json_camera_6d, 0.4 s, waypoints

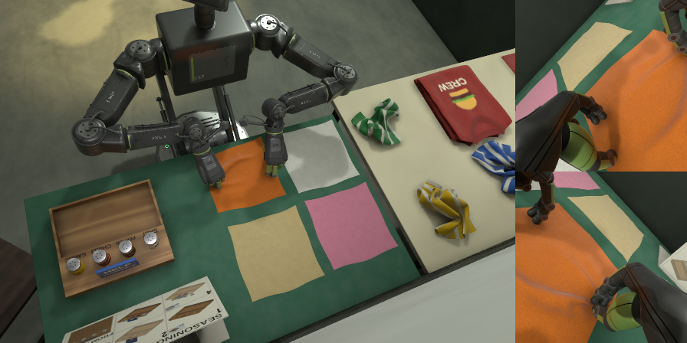R -147 30 1312, -11 44 89, 56 77 -31, 0, tips 15 42 123, 23 53 125, 6 54 124, -10 43 56, -22 42 51. L 36 -22 1360, -11 43 90, -18 -90 41, 48, tips 15 -16 125, 24 -78 125, 6 -78 125, -10 -41 66, -21 -39 59. Base. Camera 1216, 11 -44 -89
{"right": {"position": [-0.147, 0.030, 1.312], "rotation": [0.821, -0.465, 0.331, 0.561, 0.767, -0.313], "gripper": 0.000, "thumb": [0.015, 0.042, 0.123], "index": [0.023, 0.053, 0.125], "middle": [0.006, 0.054, 0.124], "ring": [-0.010, 0.043, 0.056], "little": [-0.022, 0.042, 0.051]}, "left": {"position": [0.036, -0.022, 1.360], "rotation": [-0.978, 0.113, -0.177, -0.177, -0.896, 0.408], "gripper": 0.048, "thumb": [0.015, -0.016, 0.125], "index": [0.024, -0.078, 0.125], "middle": [0.006, -0.078, 0.125], "ring": [-0.010, -0.041, 0.066], "little": [-0.021, -0.039, 0.059]}, "base": [0.000, 0.000, 0.000]}

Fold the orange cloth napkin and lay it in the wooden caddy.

{"right": {"position": [-0.147, 0.030, 1.313], "rotation": [0.821, -0.465, 0.331, 0.561, 0.767, -0.313], "gripper": 0.000, "thumb": [0.016, 0.047, 0.121], "index": [0.022, 0.048, 0.123], "middle": [0.006, 0.053, 0.123], "ring": [-0.011, 0.043, 0.056], "little": [-0.021, 0.041, 0.051]}, "left": {"position": [0.034, -0.019, 1.366], "rotation": [-0.978, 0.113, -0.177, -0.177, -0.896, 0.407], "gripper": 0.048, "thumb": [0.015, -0.015, 0.125], "index": [0.024, -0.078, 0.126], "middle": [0.006, -0.078, 0.125], "ring": [-0.010, -0.041, 0.066], "little": [-0.021, -0.039, 0.059]}, "base": [0.000, 0.000, 0.000]}
